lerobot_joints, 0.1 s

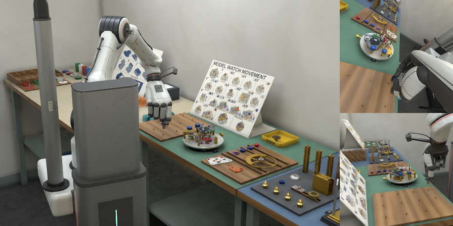R joints 42 32 93 -51 101 119, 368 -401 70, 5 -1 -100, -99 9 -5, 0, tips 24 53 155, 27 78 157, 9 62 91, -14 58 82, -31 59 74. Torso joints 519. Base. Camera -1591 372 872, 87 -36 -34, -38 -92 0
{"j1.pos": 42.3, "j2.pos": 31.5, "j3.pos": 93.4, "j4.pos": -51.0, "j5.pos": 100.5, "j6.pos": 119.3, "grip.pos": 0, "thumb_x.pos": 24.0, "thumb_y.pos": 52.5, "thumb_z.pos": 155.2, "index_x.pos": 26.7, "index_y.pos": 77.7, "index_z.pos": 157.2, "middle_x.pos": 9.4, "middle_y.pos": 62.3, "middle_z.pos": 91.1, "ring_x.pos": -14.1, "ring_y.pos": 58.3, "ring_z.pos": 81.7, "little_x.pos": -30.6, "little_y.pos": 58.5, "little_z.pos": 73.5, "t1.pos": 519.2, "forward.pos": 0.0, "left.pos": 0.0, "turn_left.pos": 0.0}

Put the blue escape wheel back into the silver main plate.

{"j1.pos": 45.4, "j2.pos": 27.7, "j3.pos": 94.4, "j4.pos": -53.5, "j5.pos": 103.1, "j6.pos": 114.7, "grip.pos": 0, "thumb_x.pos": 25.5, "thumb_y.pos": 63.9, "thumb_z.pos": 150.0, "index_x.pos": 28.3, "index_y.pos": 67.9, "index_z.pos": 151.4, "middle_x.pos": 9.4, "middle_y.pos": 62.8, "middle_z.pos": 89.9, "ring_x.pos": -14.7, "ring_y.pos": 58.8, "ring_z.pos": 80.3, "little_x.pos": -30.3, "little_y.pos": 58.9, "little_z.pos": 72.6, "t1.pos": 519.2, "forward.pos": 0.1, "left.pos": 0.0, "turn_left.pos": 0.0}
